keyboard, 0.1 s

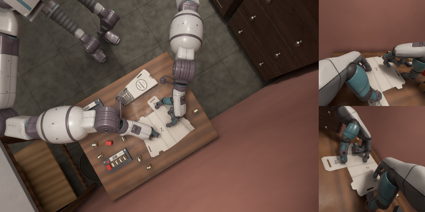R -77 983 -50, 3 99 -16, 94 -8 -34, 33, tips 23 21 137, 24 94 138, 9 54 93. L 18 984 29, -55 77 -33, -50 1 87, 53, tips 26 -8 154, 23 -109 155, 8 -54 91. Base. Camera 1002, 0 100 8, 100 0 0

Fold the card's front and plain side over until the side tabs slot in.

R> d4 r8 w2 x2 thumb 1 0 -1 L> z5
